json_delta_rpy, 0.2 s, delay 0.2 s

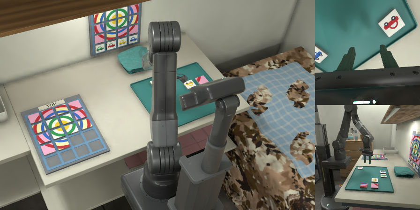R 428 -201 81, 0 1 -100, -83 56 0, 53. Base. Camera -678 526 1473, 57 -37 -74, -47 -88 7

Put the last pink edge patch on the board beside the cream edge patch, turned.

{"arm": {"position": {"x": 0.2, "y": -48.8, "z": 0.4}, "rotation": {"roll": -0.1, "pitch": 0.1, "yaw": 6.3}}}
